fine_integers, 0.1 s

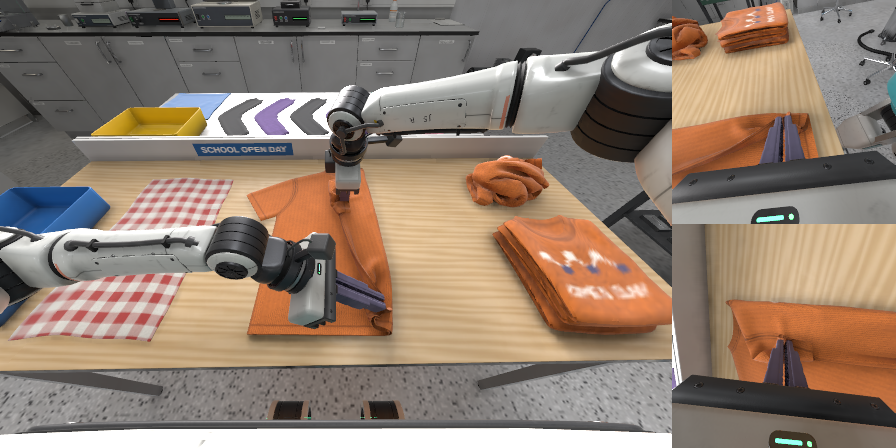R 594 -23 35, 34 1 -94, -94 0 -34, 4. L 310 -73 28, 0 -74 -67, -100 -1 0, 5. Base. Head 0 49. Camera 148 0 428, 66 0 -75, 0 -100 0
59425,-2264,3496,-20338,20260,-3522,417,31007,-7289,2788,17314,-17235,7709,471,0,0,0,-15,8510

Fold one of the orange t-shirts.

59471,-2353,3899,-20348,20249,-3528,474,31061,-7347,2942,17374,-17293,7645,504,-5,1,0,6,8508
